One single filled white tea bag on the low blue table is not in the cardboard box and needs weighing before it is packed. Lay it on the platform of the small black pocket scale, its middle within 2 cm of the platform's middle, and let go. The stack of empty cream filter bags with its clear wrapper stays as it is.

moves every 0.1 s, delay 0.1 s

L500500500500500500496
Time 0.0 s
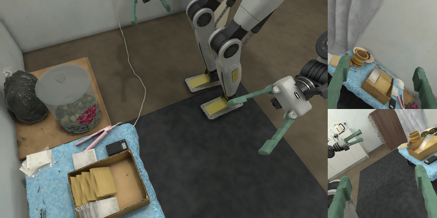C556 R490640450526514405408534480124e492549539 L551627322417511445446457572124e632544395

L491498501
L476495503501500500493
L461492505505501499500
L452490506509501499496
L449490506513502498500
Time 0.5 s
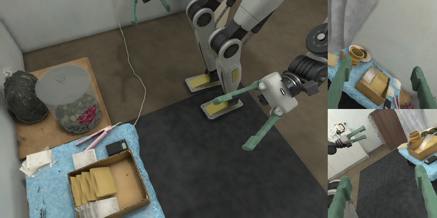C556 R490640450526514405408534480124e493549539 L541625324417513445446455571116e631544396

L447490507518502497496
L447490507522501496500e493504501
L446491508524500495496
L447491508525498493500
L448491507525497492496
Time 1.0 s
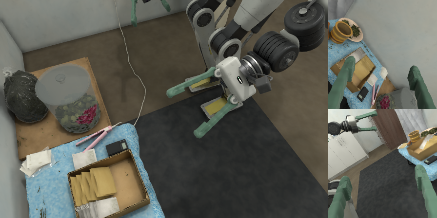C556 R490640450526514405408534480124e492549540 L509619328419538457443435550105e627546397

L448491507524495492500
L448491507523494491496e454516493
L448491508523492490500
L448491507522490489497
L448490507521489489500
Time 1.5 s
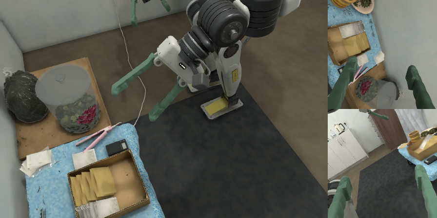C556 R490640450526514405408534480124e492549540 L481614332432567471428431511095e606554393

L449490507520488488500e424503493
L449491508517488487500e424497490
L448490509515488488500
L449489508512489490500
L450488506508492492500
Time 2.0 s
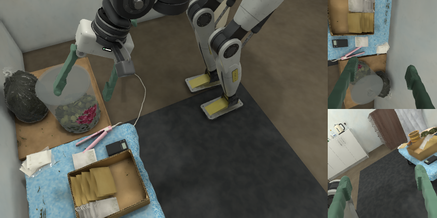C556 R490640450526514405408534480124e493549539 L452608336453587483417450473094e566555388

L456490505505495495500
L464492504502497498500
L477495503501499499500
L491497501
hold
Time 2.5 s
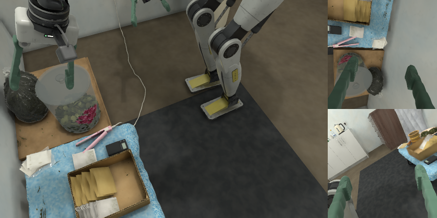C556 R490640450526514405408534480124e492549539 L433604339461591486416458464094e543546379

hold
hold
R500501500 L500502501
R501504500e500504500 L500505501e501505499
R502508501e499508502 L501509500e502510496
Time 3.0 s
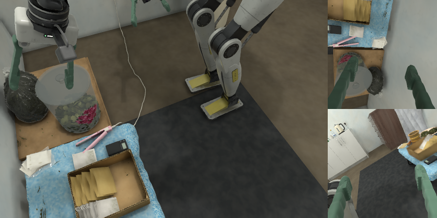C556 R490641450526514405408534480124e493549539 L433605339460591486416458465094e542546379

R501512501e499512503 L501513500e503514494
R500515501e498515502 L500515500e502517494
R501518500e498519502 L500518500e502520495
R501521500e499521499 L500521500500500500500e502522495
R500524500500500499500e501523494 L501524500e502522495
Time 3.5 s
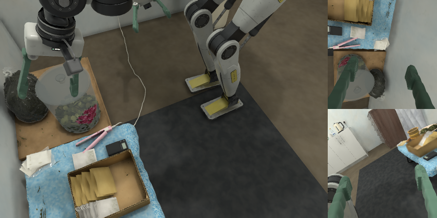C556 R491649450526514405408534480124e492556540 L434614339461591486416458465094e544554377

R500526500e502523491 L501526500e502522495
R500524500e501522494 L500524500e501521496
R500521499e500520499 L499520500e500520497
R500520500e499519501 L499518500e500520497
R499520500e499520500 L500520500e500520497
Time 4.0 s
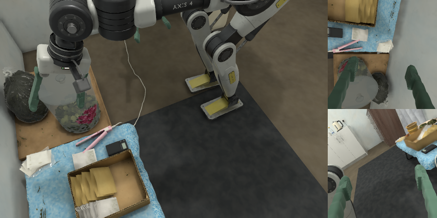C556 R491661450527514405408535480124e493568536 L434625339461591486416458465094e545566374

R499521500e500520499 L500521500e501520497
R500521500e500521498 L500521500e501520497
R500520500e499520500 L500520499e500520497
R500519500e498519502 L500519500e500520498
R500521500e500520499 L500520500e500520498
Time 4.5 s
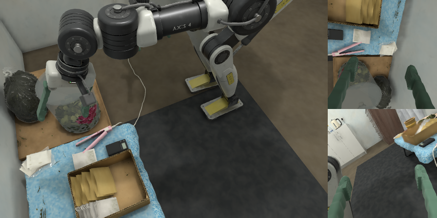C556 R491673450527514405408535480124e492579535 L434638339461591486416458464094e545577373

R500521500e500520499 L500520500e500520497
R500520500e498520501 L500520500e500520497
R499519500e497519502 L500520500e500521498
R499519500e498520502 L500520500e500521498
R500521500e499521499 L499521500e500521497
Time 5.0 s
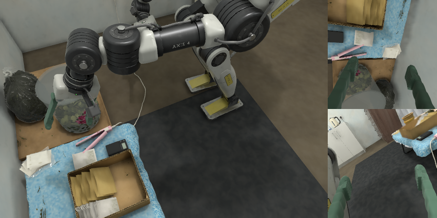C556 R491684450527514405408535480124e491590535 L434649339461591486416458464094e545588371

R500522500e498521500 L500521500e500522497
R500521500e496520503 L500520500e500522497
R500521500e497521502 L500521500e500522497
R499520500e497521502 L500521500e500523497
R500521499e496521503 L500521500e500523498
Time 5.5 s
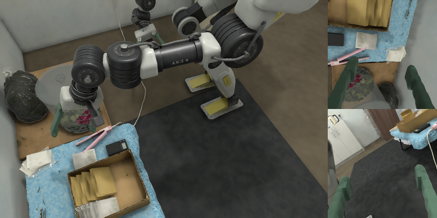C556 R491696450527514405408535480124e490601535 L434660339461591486416458465094e546600370

R500520500e495520505 L500520500e499523498
R500520500e496521504 L500520500e499523497
R500521501e495521504 L500520500e499524497
R499520500e494521505 L499520500e499524498
R499519500e493520506 L499519500e499524498
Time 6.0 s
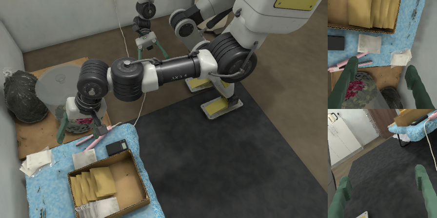C556 R491706450526514405408535480124e488613537 L434670339461591486416458465094e546613368

R500520500e494521505 L500519499e500524497
R500520500e494521504 L500520499e500524497
R500519500e493521505 L500519500e499524497
R499520500e493521505 L500519500e499524497
R499520499e494521503 L500520500e500524497
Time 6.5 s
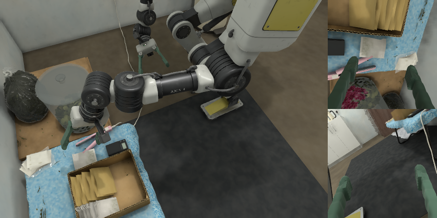C556 R490718450527514405409535480124e484624540 L433682339461591486416458465094e546626367

R499519499e493520504 L499519500e499524497
R500516500500500501500e490519508 L499516500e499524498
R499512500e488516511 L500512500e499523500
R499508500e492511506 L500507500e499516499
R499505500e497506501 L499504500e500507498
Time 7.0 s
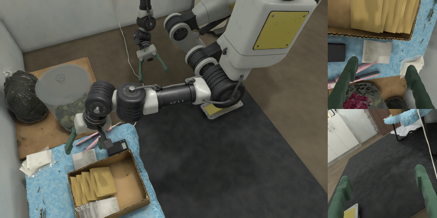C556 R490726450526514405408534480124e479634543 L433690339461591486416458465094e545639365

Le500501497
hold
L500501500500500500500
hold
hold
R501502500 L500502500
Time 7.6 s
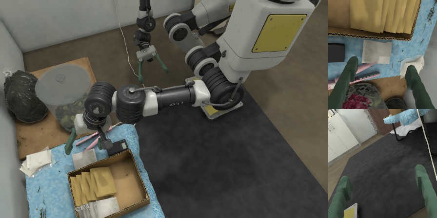C556 R490727450526514405408534480124e478636544 L433691339460591486417458465094e545641365

R501508501e500508499 L501509500e500507493
R501516501e497516500 L501517500e500515488
R500521500e496521500 L500523499e499520487
R499520499e495521499 L499520500e498520489
R499515500e495517500 L500514500e498516490
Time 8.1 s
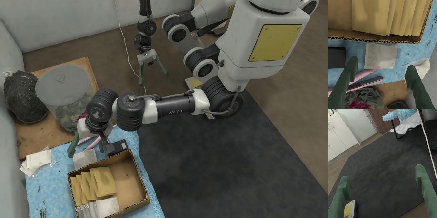C556 R490734450526514405408534480124e478642543 L433698339460591485416458465094e545646360

R499507500e497508500 Le498507491
R499502500
hold
hold
hold
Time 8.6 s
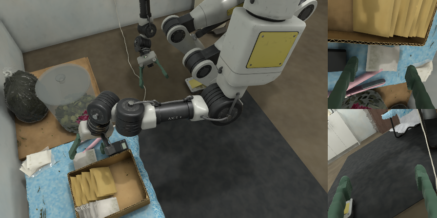C556 R490737450526514405408534480124e476646543 L433701339460591486417458465094e544650356

L496502496502500495500
L492504493504500489500
L492505495505501486500
L495506496505501484500
L496507497505500484500
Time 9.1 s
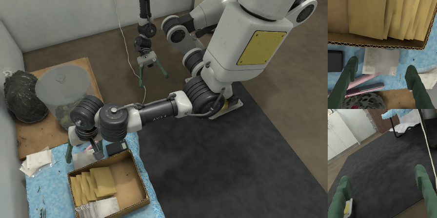C556 R490737450526514405408534480124e476646543 L431702336475596492411474463094e531647361

L496509498505501484500
L498514499504501488500
L499519498502500493500
L500519499
L499513498500500499497
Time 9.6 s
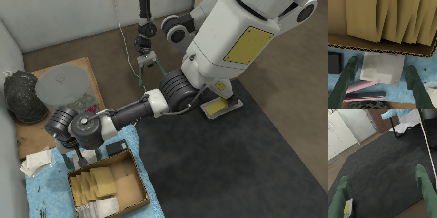C556 R490737450526514405408534480124e476646543 L429710335497600499407497463094e513637358

L494507496500500500500
L488502492
L482502489499500502492
L480502487
L480502485
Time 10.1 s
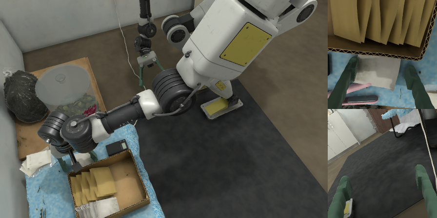C556 R490737450526514405408534480124e476646543 L424712333498600499407498463091e508632354

L483502486
L490502490
L497502495500500501500
L500502499
hold
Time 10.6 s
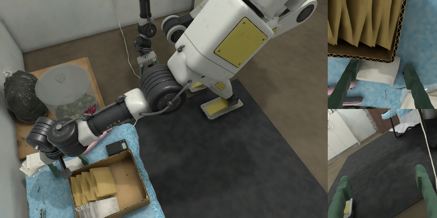C556 R490737450526514405408534480124e476646543 L418712329497600499407497463088e501624350

hold
hold
hold
L500502500500500501460
L500502500500500501460
L500503500499501501460
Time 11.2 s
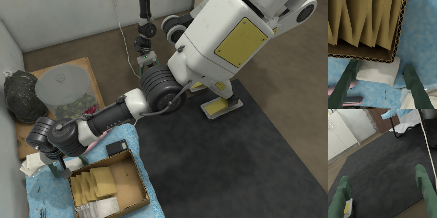C556 R490737450526514405408534480124e476646543 L418712328497600499407497462089e501624350

hold
L498502499500500501465
hold
hold
L499502501499501502500
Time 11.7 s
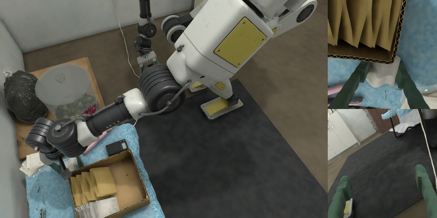C556 R490737450526514405408534480124e476646543 L418712328498600500407498462049e500624350

hold
hold
L500500501
L500494501
L500486500
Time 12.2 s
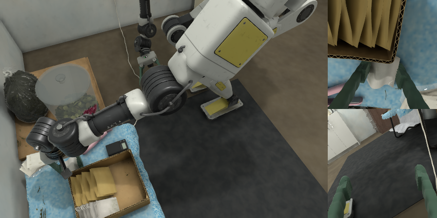C556 R490737450526514405408534480124e476646543 L418712328497600499407497463047e501625350

L500477500
L500472501
L500469501
L500470500
L500475500
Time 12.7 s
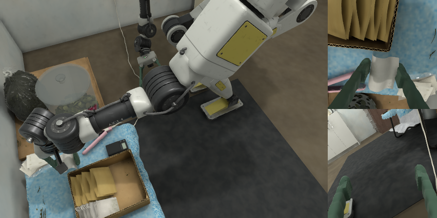C556 R490737450526514405408534480124e476646543 L418701329496600499407496463047e503627352

L500482500
L500491500
hold
hold
L508501505499500499500
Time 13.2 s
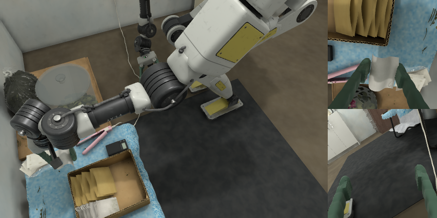C556 R490737450526514405408534480124e476646543 L418691329496600499407496463047e501627355

L518501510498501499500
L527501515494502497500
L534501517490504496500
L537502520488505494500
L538503519487505493500
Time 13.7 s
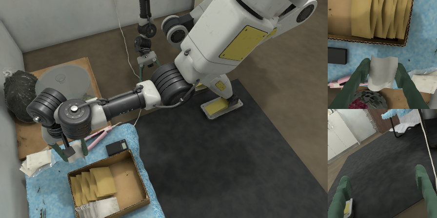C556 R490737450526514405408534480124e476646543 L429691334499599490406496467047e510636363

L538505519486506493500
L537509519487506494500
L531518515490504495500
L523526511493503496500
L514526506
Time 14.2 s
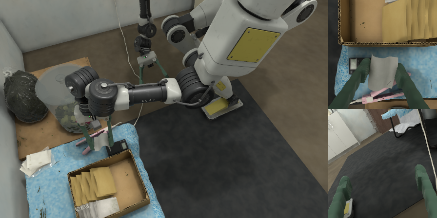C556 R490737450526514405408534480124e476646543 L447694343506595468403498476047e526646369

L506521503499500499500
L503516502
L502512501
L501507500
hold
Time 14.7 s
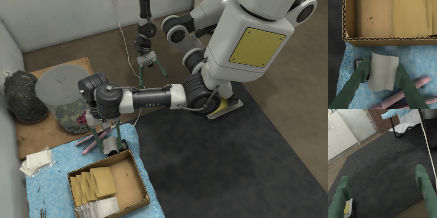C556 R490737450526514405408534480124e476646543 L453706346508592463403500478047e530647364

hold
hold
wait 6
L500500500500500500540
L500500500500500500540
L500500500500500500540
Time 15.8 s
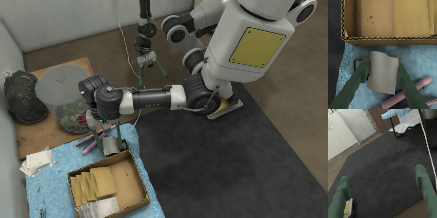C556 R490737450526514405408534480124e476646543 L453707346508593463403500478047e530647363

L500500500500500500539
hold
hold
hold
hold
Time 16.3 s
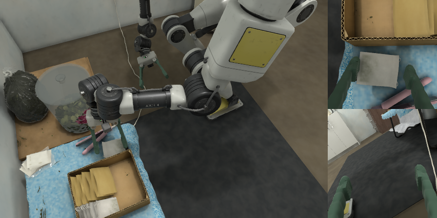C556 R490737450526514405408534480124e476646543 L453707346508593463403500478088e530647363

L500498500
L500490501
L499481501501500501500
L500475501501501505500
L500473501502501510500
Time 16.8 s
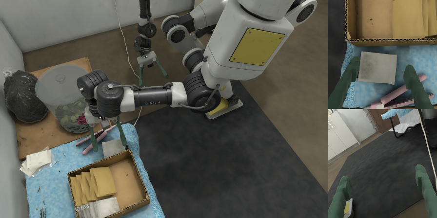C556 R490737450526514405408534480124e476646543 L452701346506593464403498478088e530648366

L500476502503501514500
L500479503503501515500
L501480503503501515500
L501479503503501515500
L501478503502501512500
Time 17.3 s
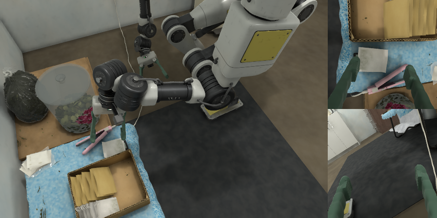C556 R490737450526514405408534480124e476646543 L453689348481593470406474479088e542652372

L502480504502501509500
L501488503
L501497501500500501500
hold
hold
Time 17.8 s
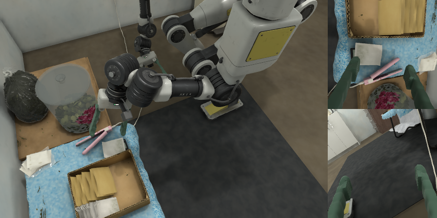C556 R490737450526514405408534480124e476646543 L453682349470591472409464479088e548654376

L499500500
hold
hold
hold
hold
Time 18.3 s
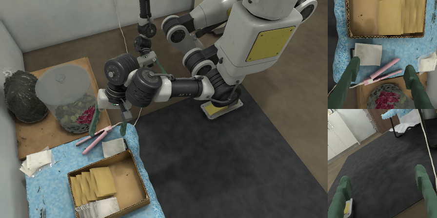C556 R490737450526514405408534480124e476646543 L453682349470591472409464479088e548654376

hold
hold
hold
hold
hold
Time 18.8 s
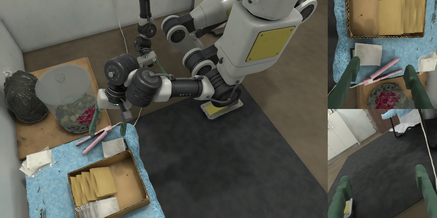C556 R490737450526514405408534480124e476646543 L453682349470591472409464479088e548654376

done
